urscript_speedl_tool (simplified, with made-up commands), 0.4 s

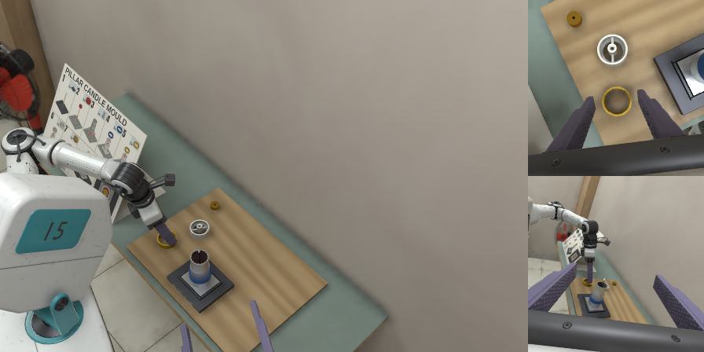R -23 962 503, -25 10 96, 93 -24 27, 128. L -192 1225 909, 27 95 13, 44 0 -90, 70. Camera 1291, 5 74 68, 100 -6 0

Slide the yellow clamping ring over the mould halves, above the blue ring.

right: speedl(in_tool([0.000, 0.000, 0.000, 0.00, 0.00, 0.00]), a=5)
right: rq_move(0)
left: speedl(in_tool([-0.008, -0.002, 0.023, 0.00, 0.00, 0.00]), a=5)
left: rq_move(115)
